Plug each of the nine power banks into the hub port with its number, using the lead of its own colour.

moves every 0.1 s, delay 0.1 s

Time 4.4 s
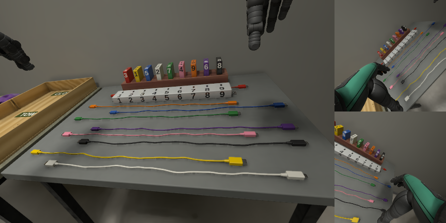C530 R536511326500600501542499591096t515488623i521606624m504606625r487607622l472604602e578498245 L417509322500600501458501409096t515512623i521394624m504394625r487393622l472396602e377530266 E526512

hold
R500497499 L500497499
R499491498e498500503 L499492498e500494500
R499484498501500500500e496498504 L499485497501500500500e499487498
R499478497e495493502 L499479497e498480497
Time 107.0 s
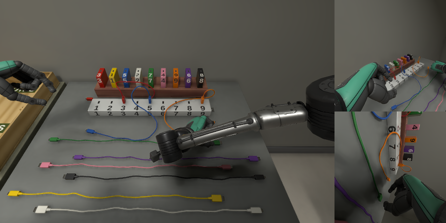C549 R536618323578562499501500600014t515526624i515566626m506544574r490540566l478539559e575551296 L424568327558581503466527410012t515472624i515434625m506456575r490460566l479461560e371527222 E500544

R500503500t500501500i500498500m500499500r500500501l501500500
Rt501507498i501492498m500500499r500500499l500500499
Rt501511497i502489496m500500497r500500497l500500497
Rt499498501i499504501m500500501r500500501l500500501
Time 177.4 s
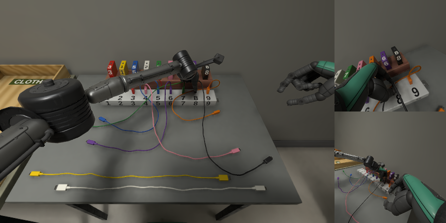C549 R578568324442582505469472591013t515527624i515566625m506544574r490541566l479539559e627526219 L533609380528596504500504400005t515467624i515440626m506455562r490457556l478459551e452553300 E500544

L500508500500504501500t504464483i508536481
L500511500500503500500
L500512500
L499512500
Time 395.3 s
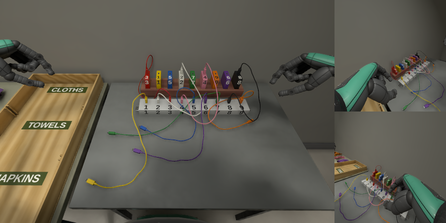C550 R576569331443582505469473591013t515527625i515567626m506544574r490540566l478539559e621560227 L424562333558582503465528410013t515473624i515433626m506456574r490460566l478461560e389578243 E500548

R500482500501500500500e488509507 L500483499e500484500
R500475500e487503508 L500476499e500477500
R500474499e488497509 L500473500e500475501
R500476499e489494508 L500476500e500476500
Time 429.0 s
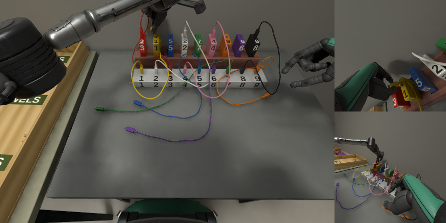C555 R576566321443582505469473591013t515527625i515567626m506544574r490540566l478539559e608579227 L491576395466592519496518402002t517465624i516441625m507454562r489457556l478458551e444538302 E500548

L498501499500503500500t499492497i501509497
L498503499500505500500t499493498i501508498
L497505498500506500500m500501501
L498505498499506499500t500493498i501507498
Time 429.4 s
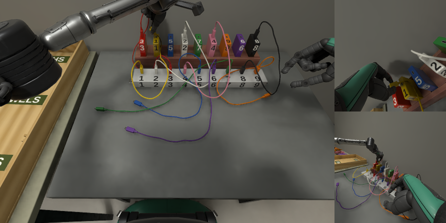C555 R576566321443582505469473591013t515527625i515567626m506544574r490540566l478539559e608579227 L491577395467592521490519402003t517465624i516441625m507455562r489457556l478458551e440539302 E500548

L499505499499504499500t500494498r500500501l500501501
L500504500m500500501r500501501
L501503499i501506498l501501501
L502503498m500500502l501500501
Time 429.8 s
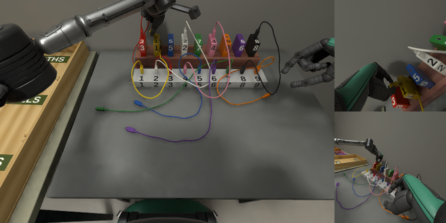C555 R576566321443582505469473591013t515527625i515567626m506544574r490540566l478539559e608579227 L491578394468592521487518402003t516466624i516441625m507455563r490457557l478459552e439540302 E500548

L504502498498500500500
L505500499495500499500i501507498r500500501
L506499501493500498500t500493498i501509497
L506499502492500498500t501492498i502511497m500500499r500499499l500500499
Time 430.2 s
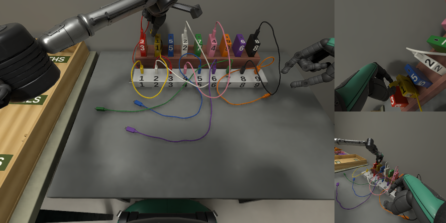C555 R576566321443582505469473591013t515527625i515567626m506544574r490540566l478539559e608579227 L492578394469594516488513402002t516465624i516440625m507455565r490458558l478459552e442540302 E500548

L507500503491500498500t501490497i502512496m500500498
L508501503490500498500t501489497i502513496
L508502504490500498500t502488496i502514495r500500499
L507502503491500499500
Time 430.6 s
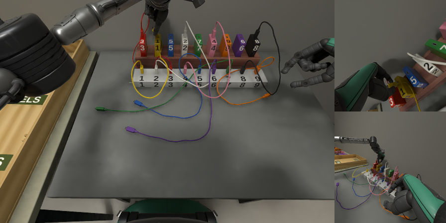C555 R576566321443582505469473591013t515527625i515567626m506544574r490540566l478539559e608579227 L495578395471596503488500401002t515465624i516441625m507455563r490457557l478459551e452536302 E500548

L503503502494499499500t503487496e520489499
L500504501l500499500
L498504501
L499504501
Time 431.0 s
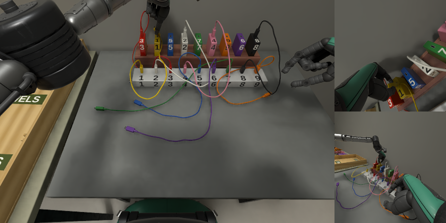C555 R576565320443582505469473591013t515527625i515567626m506544574r490540566l478539559e608578227 L495578395472596498489495401002t515465624i516441625m507455563r490457556l478458551e457533302 E500548

L499504501
hold
hold
hold
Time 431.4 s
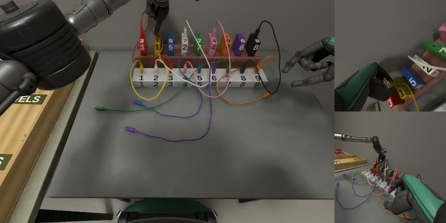C555 R576565321443582505469473591013t515527625i515567626m506544574r490540566l478539559e608578227 L495578396472596498489495401002t514465624i516441625m507455563r490457556l478458551e457533302 E500548

hold
L500500500t505481493i504519492
L499498499501500500500t505476491i504523490
L499496499503500501500i504523489e487498501
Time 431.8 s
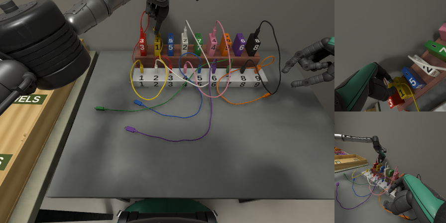C555 R576565320443582505469473591013t515527625i515567626m506544574r490540566l478539559e608578227 L495578395472596498489495401001t515465624i518442625m507455563r490457556l478458551e457533302 E500548

L497496499506500501500t504480493i501521491
L496495498510500501500t504488496i500514495m500499499l501500499
L495497497513500502500t504490497i500511496
L496498497512500502500
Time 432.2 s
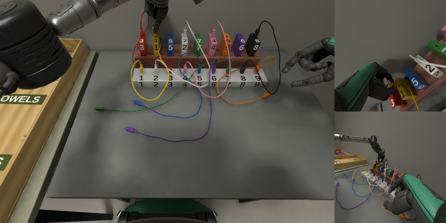C555 R576566320443582505469473591013t515527625i515567626m506544574r490540566l478539559e608578227 L493576395470595508489505401002t516465624i518441625m507455562r490457556l478458551e449533303 E500548

L498499498509500501500
L499499499505500500500t501489497
hold
hold
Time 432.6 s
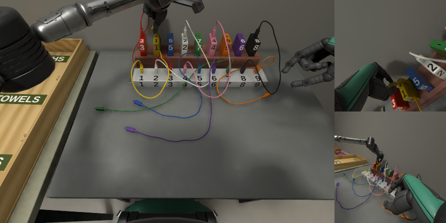C555 R576566320443582505469473591013t515527625i515567626m506544574r490540566l478539559e608578227 L492576395470593519489516402002t518465625i516441625m507455562r490457556l478458550e441535303 E500548

hold
L499502499500501501500t499490497i501509497
L498504499499503501500t499492497i501508497
L497505499499504501500t499492498i501507498m500500501l500500501
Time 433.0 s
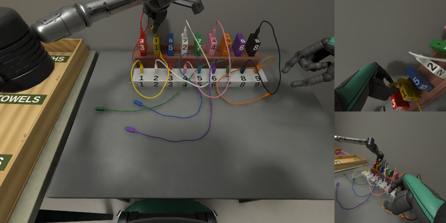C555 R576566320443582505469473591013t515527625i515567626m506544574r490540566l478539559e608578227 L492577395469593519487516402003t517465624i516441625m507455562r490457556l478458550e440535303 E500548

L496504500499504500500t500493498
L497505500499503500500t500494498i501507498
L499505500m500501501r500500501
L502504498i501507498l501501501
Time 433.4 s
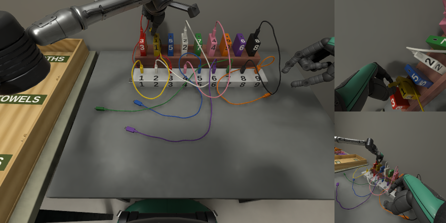C555 R576566320443582505469473591013t515527625i515567626m506544574r490540566l478539559e608578227 L491579395470593519483515403003t516465624i516440625m507455563r490457556l478458551e438536302 E500548

L503503497m500501502
L504501498497500500500t500495499
L505501500493499499500t500494498i501508497
L507500502489499499500t500492498i501510497m499499499
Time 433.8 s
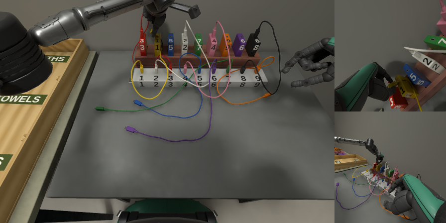C555 R576566321443582505469473591013t515527625i515567626m506544574r490540566l478539559e608578227 L492579394470594517483512402002t516465624i516440625m507456565r490457557l478459552e439537303 E500548

L508500503487499499500t501491497i502511496r500500499l500499499
L508501504486499499500t502490497i502512496
L508502504487498498500t503488496i503514495m500500499
L504502502491498499500
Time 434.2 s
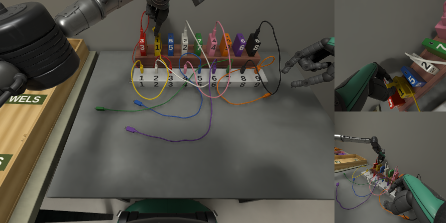C555 R576566321443582505469473591013t515527625i515567626m506544574r490540566l478539559e608578227 L494579395470596499485495401002t515465624i516441625m506455564r490457556l478458551e452534302 E500548

L501504500
L499504501i501513495
L498504502
hold
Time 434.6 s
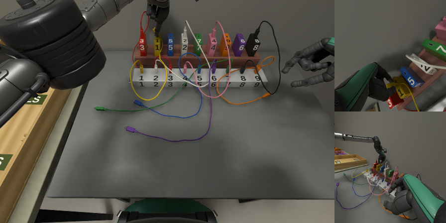C555 R576566321443582505469473591013t515527625i515567626m506544574r490540566l478539559e608578227 L495579396471595494486490401002t515465624i516441625m506455563r490457556l478458551e464531300 E500548

hold
hold
hold
hold
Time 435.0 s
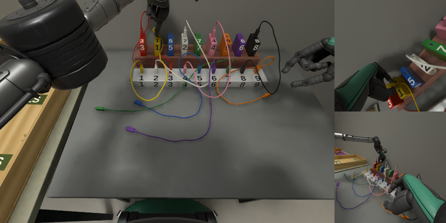C555 R576566321443582505469473591013t515527625i515567626m506544574r490540566l478539559e608578227 L495579396471595494486490401002t515465624i516442624m506455563r490457556l478458551e464531300 E500548

L501503501500497500500
L501503500500494500500e526494491
L502502498
L501502499500498500500t505487496i502512496
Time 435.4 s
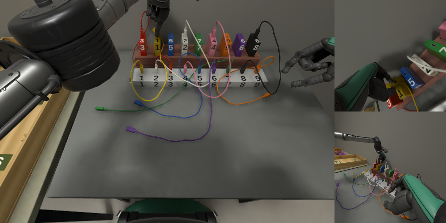C555 R576566321443582505469473591013t515527625i515567626m506544574r490540566l478539559e608578227 L495580396471596493491490401002t514465624i516442624m506455563r490457556l478458551e470530299 E500548

hold
hold
hold
hold
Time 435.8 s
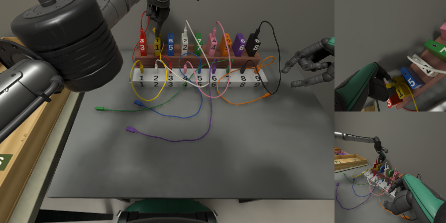C555 R576566321443582505469473591013t515527625i515567626m506544574r490540566l478539559e608578227 L495579396471596493492490401002t515465624i516442625m506455563r490457556l478458551e471530298 E500548

L501503500t504484495i502514495
L501504500t505481494i503517494e494503502
L500506499i503517493e491504504
L500507499i503518493e493505503
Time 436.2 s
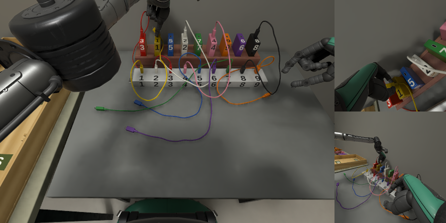C555 R576565321443582505469473591013t515527625i515567626m506544574r490540566l478539559e608578227 L495580396471595493492490401001t515465624i516441625m506455563r490457556l478458551e470530298 E500548

L501508500t506481493e499504500
L502509500e503504499
hold
hold
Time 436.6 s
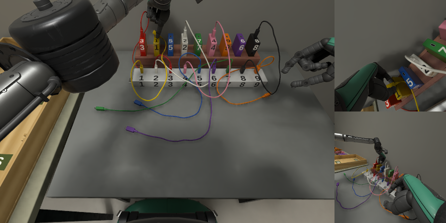C555 R576566321443582505469473591013t515527625i515567626m506544574r490540566l478539559e608578227 L495581396471596493492490401002t517465624i516442625m506455563r490457556l478458551e469531299 E500548

hold
hold
L500503500t503477491i503519492
L502500499500500500500t503475490i504521491
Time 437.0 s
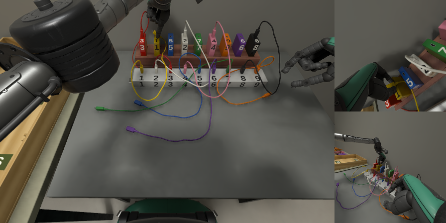C555 R576565321443582505469473591013t515527625i515567626m506544574r490540566l478539559e608578227 L495581396472596493492490401002t517465624i516442625m506455563r490457556l478458551e469531299 E500548

L501498500502499501500i504522490
L497496501504498501500
L494494500508497502500
L492494499511496503500t503482494i501517494r500499499
